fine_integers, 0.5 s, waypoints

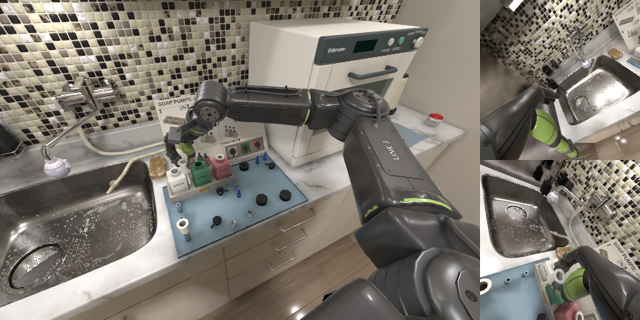R 527 -88 1043, 0 0 -100, 80 60 -1, 16, tips 15 32 124, 23 64 125, 6 62 125, -10 42 57, -21 40 52. L 364 422 1268, 0 0 -100, -100 0 0, 96, tips 15 12 123, 21 -106 124, 4 -106 125, -13 -107 122, -28 -104 102. Base. Head -28 41. Camera 97 -38 1406, 66 -35 -66, -47 -88 0
52666,-8841,104275,-14103,-28048,76,1624,1523,3155,12385,2349,6371,12526,637,6187,12510,-963,4161,5745,-2140,4050,5242,36393,42163,126772,22200,-22200,-4,9600,1503,1196,12309,2111,-10564,12424,395,-10618,12530,-1256,-10691,12154,-2815,-10438,10222,0,0,0,-4893,7167

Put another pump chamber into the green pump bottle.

58920,-13906,103470,-14126,-28070,69,171,1560,3918,12205,2325,6037,12451,626,5792,12359,-1064,4254,5569,-2124,4101,5133,36378,42206,126819,22191,-22196,3,9600,1503,1196,12309,2111,-10563,12425,395,-10617,12531,-1256,-10692,12153,-2815,-10437,10222,4,4,-1,-4888,7166
